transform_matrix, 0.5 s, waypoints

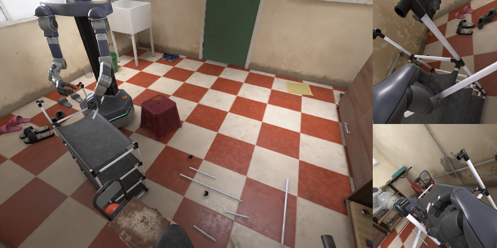R 525 132 704, 0 97 -24, 100 1 4, 22, tips 15 27 124, 24 64 126, 6 64 125, -10 40 66, -21 39 60. L 587 306 615, 0 1 -100, -23 97 1, 7, tips 15 -33 125, 24 -54 126, 6 -55 125, -10 -43 56, -22 -41 51. Base. Camera 1538 1025 1392, -74 -7 -67, -11 99 1
right matrix: -0.036 0.999 0.002 0.525 0.244 0.006 0.970 0.132 0.969 0.035 -0.244 0.704; gripper: 0.022; thumb: 0.015 0.027 0.124; index: 0.024 0.064 0.126; middle: 0.006 0.064 0.125; ring: -0.010 0.040 0.066; little: -0.021 0.039 0.060
left matrix: -0.973 -0.230 -0.002 0.587 -0.230 0.973 0.005 0.306 0.000 0.005 -1.000 0.615; gripper: 0.007; thumb: 0.015 -0.033 0.125; index: 0.024 -0.054 0.126; middle: 0.006 -0.055 0.125; ring: -0.010 -0.043 0.056; little: -0.022 -0.041 0.051
base: 0.000 0.000 0.000

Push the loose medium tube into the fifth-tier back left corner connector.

right matrix: -0.175 0.982 -0.074 0.540 0.514 0.155 0.843 0.100 0.840 0.110 -0.532 0.801; gripper: 0.006; thumb: 0.015 0.034 0.124; index: 0.024 0.054 0.126; middle: 0.006 0.054 0.125; little: -0.022 0.039 0.060
left gripper: 0.000; thumb: 0.017 -0.047 0.121; index: 0.022 -0.044 0.122; middle: 0.006 -0.051 0.123; ring: -0.010 -0.043 0.055; little: -0.021 -0.041 0.052
